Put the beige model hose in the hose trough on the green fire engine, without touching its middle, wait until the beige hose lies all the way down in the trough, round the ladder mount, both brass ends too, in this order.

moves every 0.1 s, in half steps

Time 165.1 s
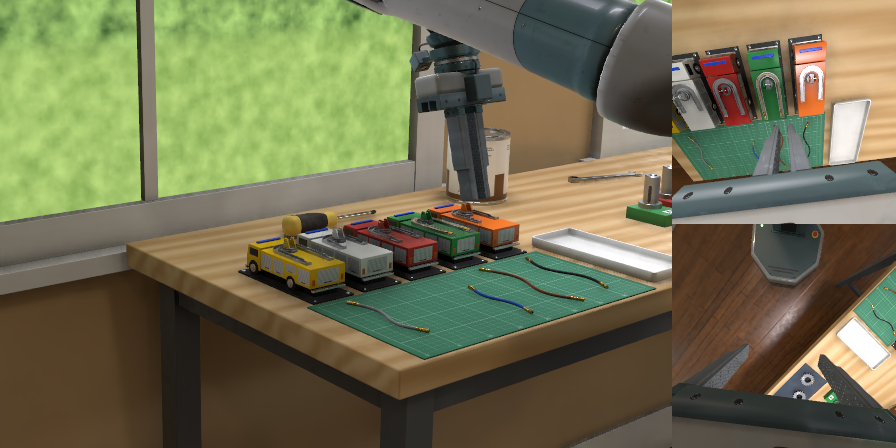C515 R673557616500600500405500530128e739502562 L550592633516597481577500564014e510510566

L512444483510500510500
L512450483510500510500
L511460484510500510500
L507472489508500507500
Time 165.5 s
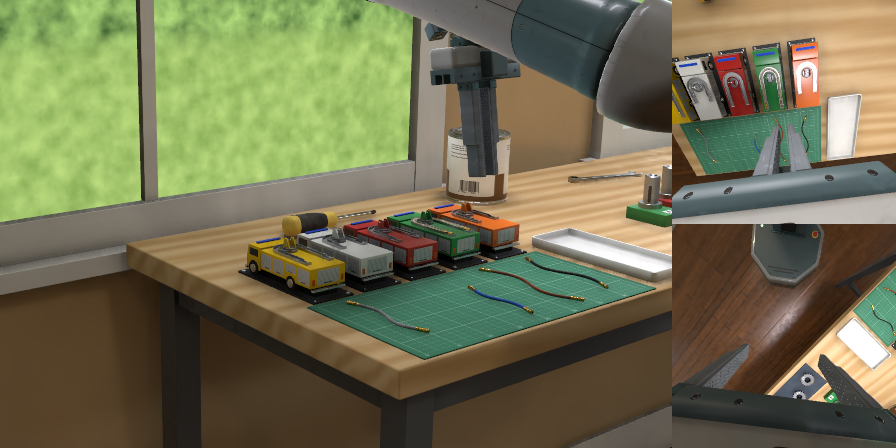C515 R673557616500600500405500530128e739502562 L552583630510599488577500564014e508507562

L504484492
L504492495
L502496496
hold
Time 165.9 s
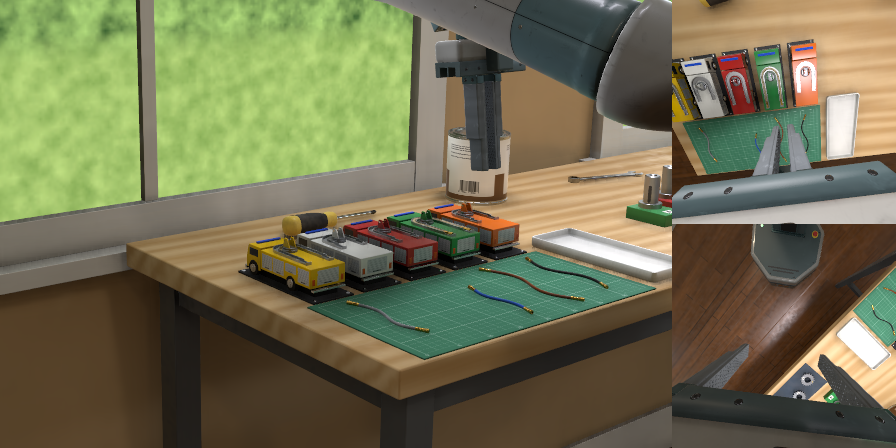C515 R673557616500600500405500530128e739502563 L552582630509599489577500564014e508506561

hold
hold
hold
hold
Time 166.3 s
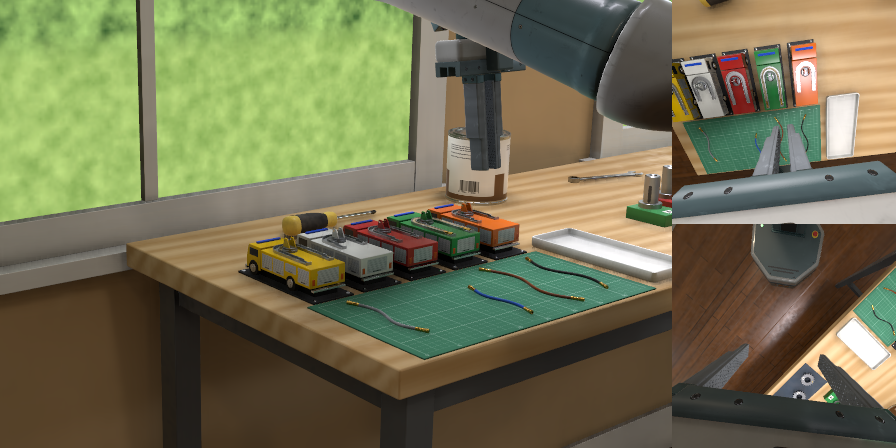C515 R673557616500600500405500530128e739502563 L552582630509599489577500564014e508506561

hold
hold
hold
hold
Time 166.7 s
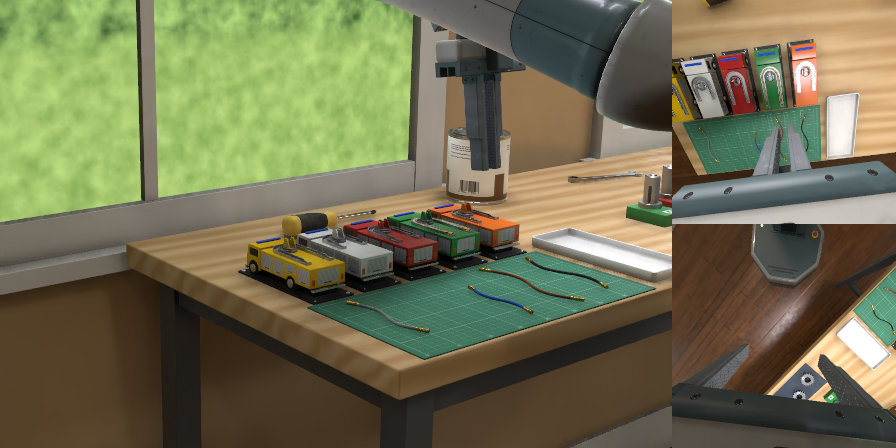C515 R673557616500600500405500530128e739502563 L552582630509599489577500564014e508506561

hold
hold
hold
hold
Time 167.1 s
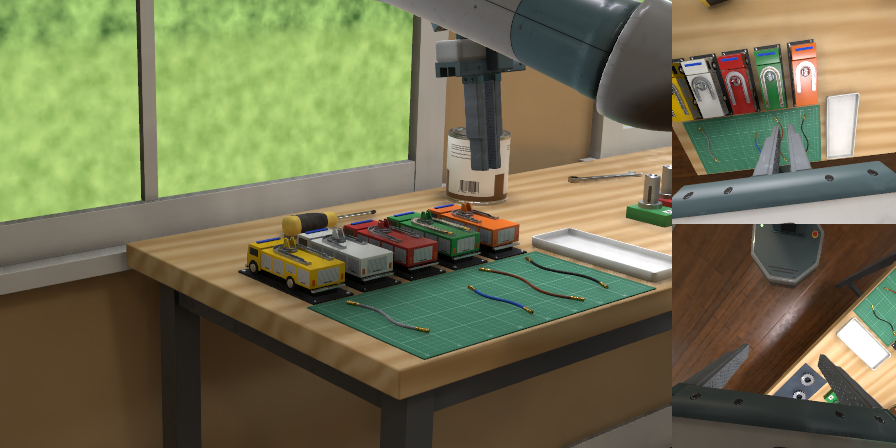C515 R673557616500600500405500530128e739502562 L552582630509599489577500564014e508506561

hold
hold
hold
hold
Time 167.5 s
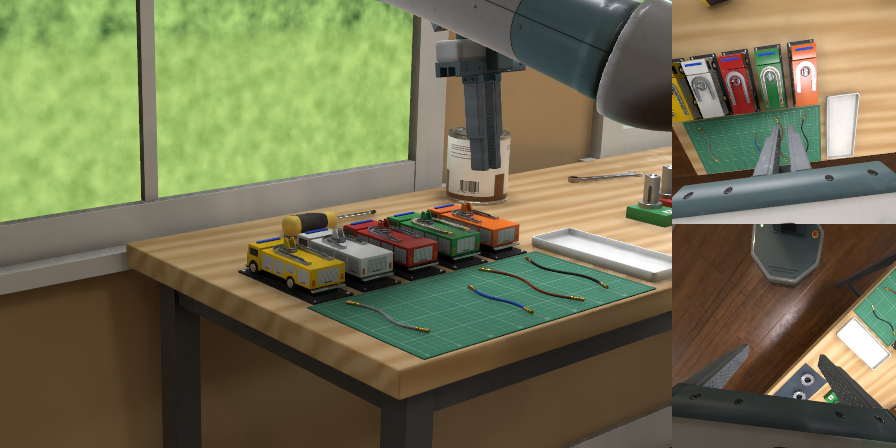C515 R673557616500600500405500530128e739502562 L552582630509599489577500564014e508506561

done
